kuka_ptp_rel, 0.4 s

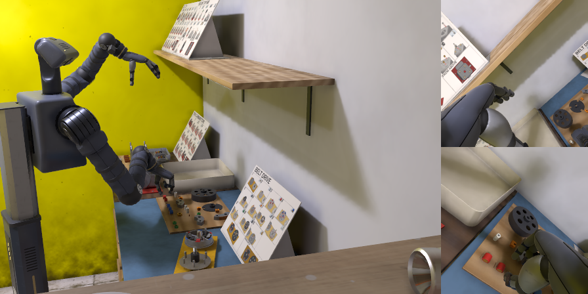R joints 28 1 -53 91 -12 -94 68, 515 15 861, 0 0 -100, 95 -31 0, 14, tips 15 26 124, 15 68 125, 7 44 74, -10 40 66, -21 39 59. L joints 110 36 -60 113 80 -92 48, 469 72 1373, 25 -6 -97, -85 46 -24, 96, tips 15 12 123, 21 -106 124, 4 -106 125, -13 -107 122, -28 -104 102. Torso joints 770. Camera -460 -1789 1609, 56 79 -26, 81 -58 -1

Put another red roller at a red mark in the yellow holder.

R: PTP_REL {A1 -0.17, A2 -0.48, A3 -0.25, A4 -1.37, A5 -0.61, A6 0.77, A7 0.72}
L: PTP_REL {A1 -0.03, A2 0.07, A3 0.03, A4 0.00, A5 0.02, A6 0.02, A7 -0.05}
